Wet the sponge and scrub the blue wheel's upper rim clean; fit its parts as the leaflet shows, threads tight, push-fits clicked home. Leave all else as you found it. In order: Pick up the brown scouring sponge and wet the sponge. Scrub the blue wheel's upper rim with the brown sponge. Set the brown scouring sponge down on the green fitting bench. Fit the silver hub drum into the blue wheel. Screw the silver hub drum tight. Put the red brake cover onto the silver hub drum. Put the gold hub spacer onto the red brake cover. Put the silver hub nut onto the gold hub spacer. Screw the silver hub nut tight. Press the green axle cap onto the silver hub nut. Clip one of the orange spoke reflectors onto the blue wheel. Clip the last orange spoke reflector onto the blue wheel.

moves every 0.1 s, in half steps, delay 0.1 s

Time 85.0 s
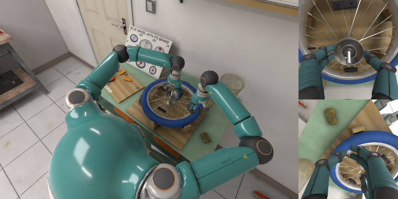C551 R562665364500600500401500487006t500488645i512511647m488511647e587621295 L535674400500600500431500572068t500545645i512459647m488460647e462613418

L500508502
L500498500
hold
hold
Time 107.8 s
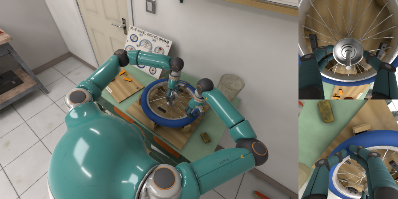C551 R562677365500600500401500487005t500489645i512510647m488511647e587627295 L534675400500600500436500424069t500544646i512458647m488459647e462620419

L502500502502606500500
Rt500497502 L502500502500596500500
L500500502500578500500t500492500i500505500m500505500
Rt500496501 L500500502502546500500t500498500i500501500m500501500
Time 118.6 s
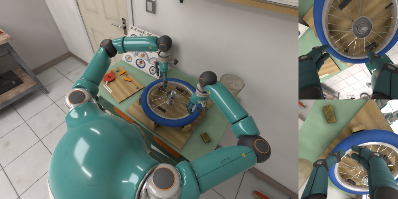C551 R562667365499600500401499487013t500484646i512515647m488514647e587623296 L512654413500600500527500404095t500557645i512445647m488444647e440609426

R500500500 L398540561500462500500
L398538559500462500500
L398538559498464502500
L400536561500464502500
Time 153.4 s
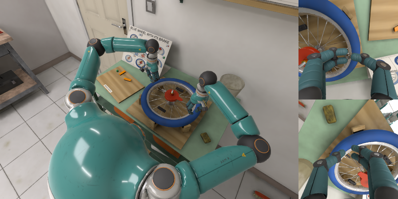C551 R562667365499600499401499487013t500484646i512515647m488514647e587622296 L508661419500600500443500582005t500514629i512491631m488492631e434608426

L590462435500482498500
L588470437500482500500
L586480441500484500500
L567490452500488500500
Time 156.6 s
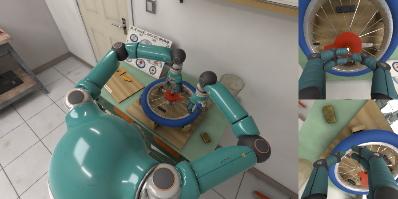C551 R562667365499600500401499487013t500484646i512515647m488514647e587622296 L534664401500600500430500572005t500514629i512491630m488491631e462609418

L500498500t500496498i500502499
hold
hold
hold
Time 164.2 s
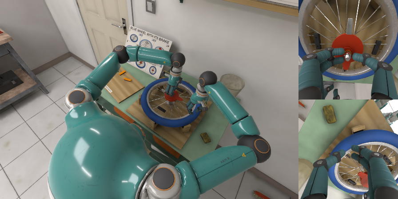C551 R562667365499600500401499487013t500484646i512515647m488514647e587622296 L535669401500600500541500591017t500518630i512484631m488484631e462613418

L500502500498398500500
L500498500500400500500
L500498500500410500500
L500500500498424500500t500495500i500505500m500505500
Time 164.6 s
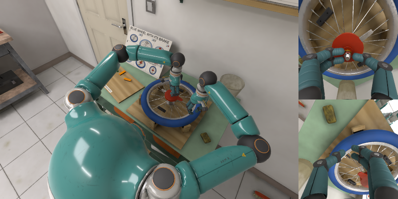C551 R562667365499600500401499487013t500484646i512515647m488514647e587622296 L535669401500600501469500595017t500518630i512484631m488484631e462612418

L500502500498456500500
L500500500t500495500i500505500m500505500
Lt500501500i500506500m500505500
Li500501499m500505499
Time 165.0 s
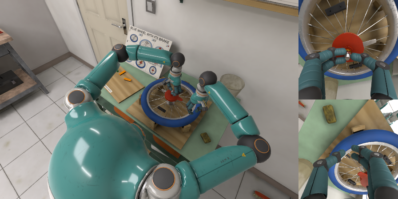C551 R562667365499600500401499487013t500484646i512515647m488514647e587622296 L534669401501600500451500587008t500514630i512488632m488489631e461612418

Lm500506500
Lt500499499i500502499m500500499
L500500500500506500500t500496498i500504499m500500499
L500502500500532500500t500494497i500505498m500501498
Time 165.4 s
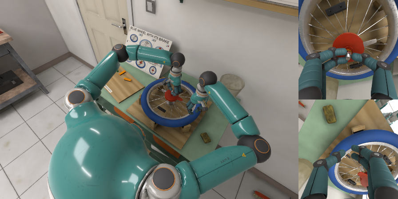C551 R562667365499600500401499487013t500484646i512515647m488514647e587622296 L535669400501600500453500588007t500515630i512489631m488492631e462612418

L500502500502562500500t500496498i500504498
L500500500502584500500i500505498m500502499
L500500500502596500500
L500500500502602500500
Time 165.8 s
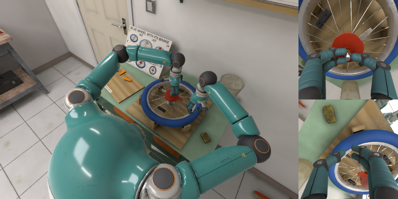C551 R562667365499600500401499487013t500484646i512515647m488514647e587622296 L535669400500600500510500600006t500514629i512490631m488492630e462613419

L500500500500602500500t500496498
L500500502500600500500m500503499
L498500502502602498500t500495498e498502502
L498500502502602498500t500495497i500506497
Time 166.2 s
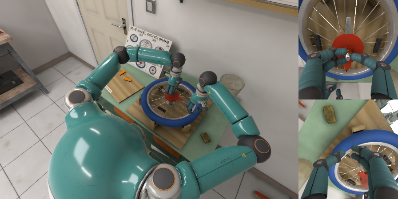C551 R562667365499600500401499487013t500484646i512515647m488514647e587622296 L535669400500600500577500564006t500514629i512490631m488492630e462615419

L498500502502602500500m500504498
L498500502502602500500
L498500502502602498500
L500500504500600498500
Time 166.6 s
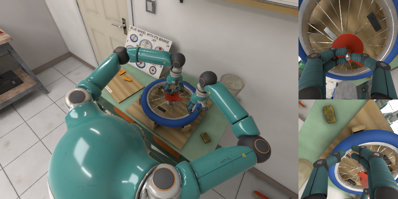C551 R562667365499600500401499487013t500484646i512515647m488514647e587622296 L534669400500600500600500492005t500514630i512490631m488492630e462616419

L500500504500602500500
L500500504502602500500
L500500504502600498500
L500500504500600498500e496498502
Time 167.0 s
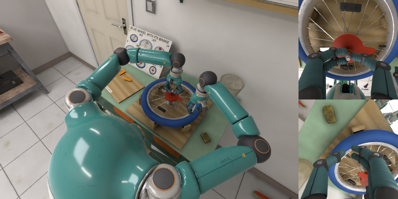C551 R562667365499600500401499487013t500484646i512515647m488514647e587622296 L534669400500600500566500425005t500514630i512490631m488493630e462618419

L500500504500602500500
L500500504502602500500
L502500504502600498500
L502500502500600498500
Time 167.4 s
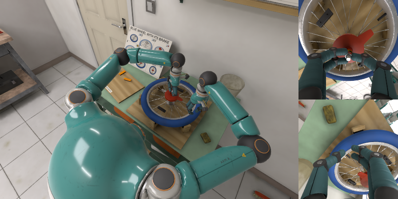C551 R562667365499600500401499487013t500484646i512515647m488514647e587622296 L534669400500600500494500400005t500514630i512491631m488493630e462618419

L502500502500602500500t500494497m500502499
L500500502500602500500
L500500502500602498500
L500500502502602498500
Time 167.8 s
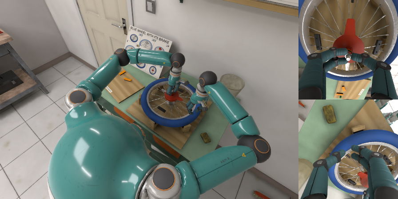C551 R562667365499600500401499487013t500484646i512515647m488514647e587622296 L534669400500600500433500426005t500514629i512491631m488493630e462619419

L502500502502600500500
L502500502500590500500
L500500502500576500500t500495498i500504498
L500500502502546500500t500498499i500501499m500501500
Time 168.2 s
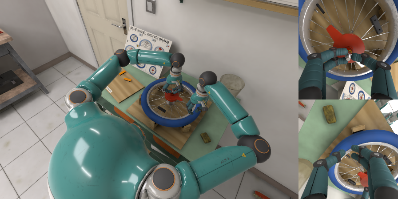C551 R562667365499600500401499487013t500484646i512515647m488514647e587622296 L534669400500600500400500494005t500514629i512490631m488493630e462620419

L500500502500510500500t500501500i500499500m500499500
L502500502500470500500t500502500i500498500m500498500
L502500502500436500500t500504500i500497500m500496500e500490498
L500500500498414502500t500504500i500495500m500495500
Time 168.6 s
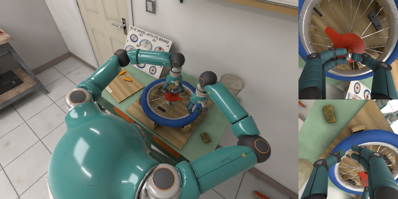C551 R562667365499600500401499487013t500484646i512515647m488514647e587622296 L535669401500600501403501477010t500517630i512488631m488491630e462619419

L500500500498402500500t500504500i500494500m500493500
L500502498498398500500t500500499i500496499
L500500500498400500500
L500500500498400502500t500498500
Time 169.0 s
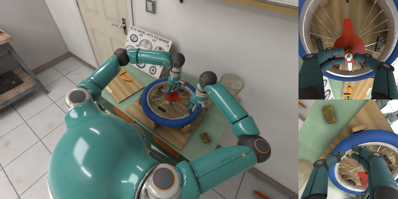C551 R562667365499600499401499487013t500484646i512515647m488514647e587622296 L535669401500600500445500416018t500519629i512483631m488485630e462619419

L500500500500398502500
L500500500500398500500
L500500500500398500500
L500500500498398500500
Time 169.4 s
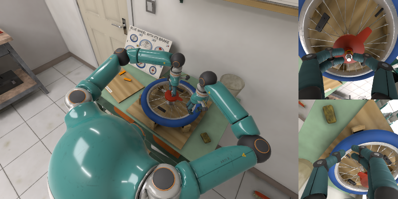C551 R562667365499600500401499487013t500484646i512515647m488514647e587622296 L534669401500600500520500402017t500518630i512483630m488484630e462618419

L500500500498400500500
L500500500498400500500
L500500500500398500500
L500500500500398502500e498490500
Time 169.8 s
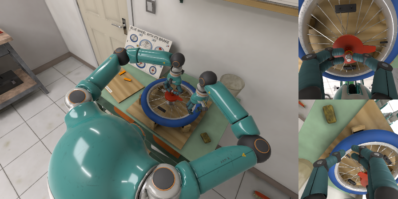C551 R562667365499600500401499487013t500484646i512515647m488514647e587622296 L534669401500600500583500444017t500518630i512483630m488484630e462617419

L500500500498398500500
L500500500498398500500
L500498500498398500500
L500500500498398502500
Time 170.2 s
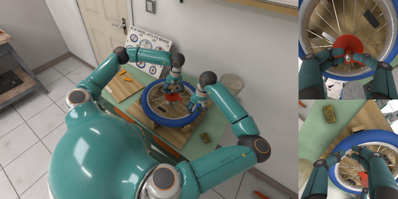C551 R562667365499600500401499487013t500484646i512515647m488514647e587622296 L535669401501600500598499518017t500518630i512483630m488484630e462616419

L500500500498400502500
L500500500500398500500
L500500500500398500500
L500500500498398500500
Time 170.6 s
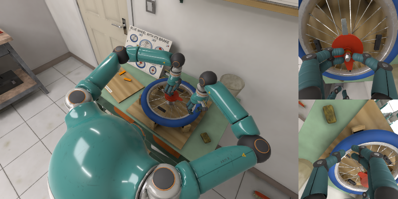C551 R562667365499600500401499487013t500484646i512515647m488514647e587622296 L534669401500600500558500581017t500518630i512483630m488484630e462615419

L500500500498398500500e500488498
L500500500498398502500
L500500500498400502500
L500502498500410500500
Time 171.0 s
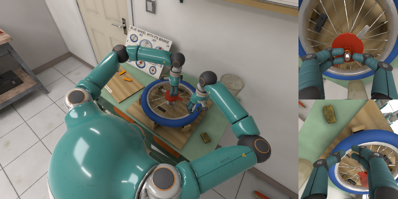C551 R562667365499600499401499487013t500484646i512515647m488514647e587622296 L534669401500600500485500599017t500518630i512483630m488484630e462613418

L500500500500424500500t500496500i500504500m500504500
L500500500500456500500t500495500i500505500m500505500
Lt500495500i500505500
Lt500501500i500505500m500505500
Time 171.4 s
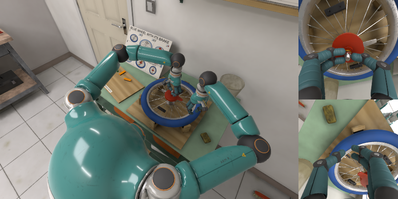C551 R562667365499600499401499487013t500484646i512515647m488514647e587622296 L534670401500600501451500587009t500514630i512487630m488488630e462612418

Li500505500m500505500
Li500501500m500505500
Li500499500m500505500
L498500502500506500500t500498499i500501499m500500499
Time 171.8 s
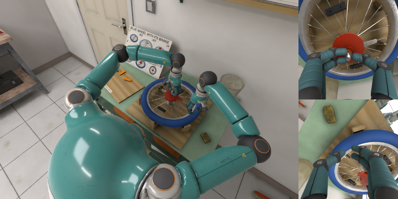C551 R562667365499600500401499487013t500484646i512515647m488514647e587622296 L535669400500600500451500587008t500516630i512489631m488493631e462612418

L498500502500532500500t500496498i500503498m500501498
L500500500500562500500i500503499
L500500500500584500500
L500500500502596500500i500504499m500502499
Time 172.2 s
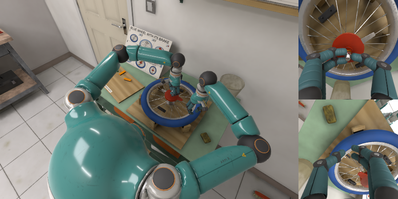C551 R562667365499600500401499487013t500484646i512515647m488514647e587622296 L535670400500600500491500600007t500515629i512489631m488492630e462613418

L500500500502600500500t500497499
L500500502500602498500i500504498
L498500502500602498500t500496498m500503499
L498500502502602500500i500505497m500503498
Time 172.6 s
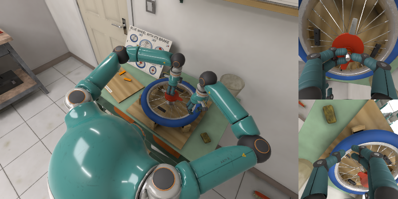C551 R562667365499600500401499487013t500484646i512515647m488514647e587622296 L535670400500600500563500578006t500514629i512490631m488492630e462615419

L500500502502602500500
L500500502502600498500t500495497i500506497m500504498
L498500502502600498500e498498502
L500500504502602500500
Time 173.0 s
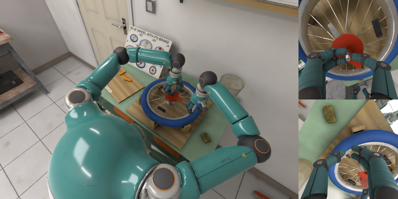C551 R562667365499600500401499487013t500484646i512515647m488514647e587622296 L534670400500600500599500512006t500514629i512490631m488492630e462616419

L500498504502602500500
L500498504500602498500
L500500504500602498500
L500500504502600500500
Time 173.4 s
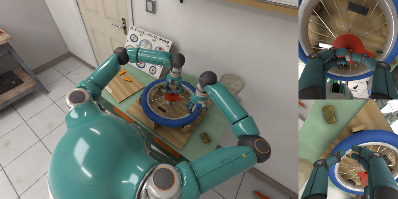C551 R562667365499600500401499487013t500484646i512515647m488514647e587622296 L534670400500600500579500438006t500514629i512491631m488493630e462617419

L500500504502602500500
L502500502500602498500
L502498502500602498500
L502498502502600500500
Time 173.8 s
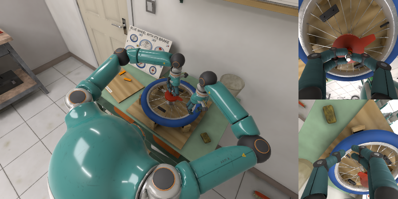C551 R562667365499600500401499487013t500484646i512515647m488514647e587622296 L534670400500600500513500401006t500515629i512491631m488493630e462618419

L502500502502600500500
L502500502500602498500
L500498502500602498500e498496500
L500498502500602500500
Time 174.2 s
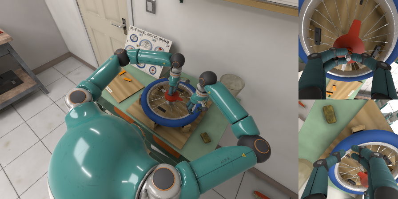C551 R562667365499600500401499487013t500484646i512515647m488514647e587622296 L534670400500600500440500420006t500515629i512491631m488493630e462619419

L500500502502602500500
L500500502502600500500
L500500502500590500500
L500500502500576500500t500496498i500504498m500502499
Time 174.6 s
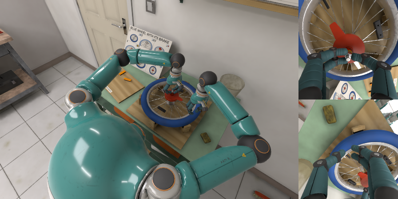C551 R562667365499600499401499487013t500484646i512515647m488514647e587622296 L534670400500600500402500481006t500515629i512491631m488493630e462619419

L500500502500546500500t500499499i500501499m500501499
L500500502500512500500t500501500i500499500m500499500
L500500502500470500500t500502500i500498500m500498500
L500500502500434500500t500503500i500497500m500496500
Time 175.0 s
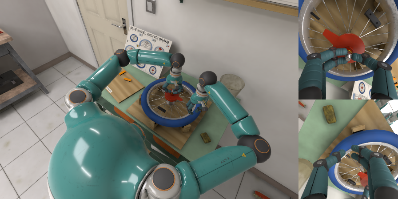C551 R562667365499600500401499487013t500484646i512515647m488514647e587622296 L534670400500600500400500492008t500516629i512489631m488492631e462620419

L500500500500414500500t500504500i500496500m500495500
L500500500498404500500t500503500i500494500m500493500
L500500500498400500500t500499500
L500500500498398500500t500499500i500498500
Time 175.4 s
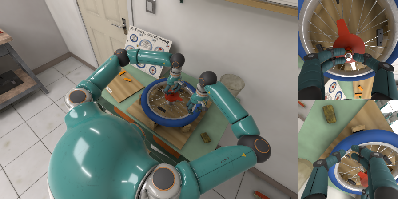C551 R562667365499600500401499487013t500484646i512515647m488514647e587622296 L534670401500600500429500429017t500519629i512484631m488485630e462619419

L502498498498398500500t500499500
L500498500498398502500t500499500
L500500500498398502500e500490500
L500500500500400500500
